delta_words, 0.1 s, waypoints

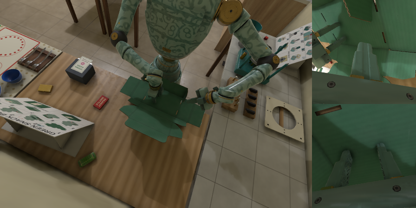R 96 811 449, 16 98 -7, 41 0 91, 42. L 275 716 387, -58 79 21, 40 50 -77, 0. Base. Camera 1587, 10 89 45, 99 -12 0

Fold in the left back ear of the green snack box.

R down 11 away 1 tipaway 0 L right 21 down 7 near 52 tipaway 3 ccw 6 tipleft 3 B500500500
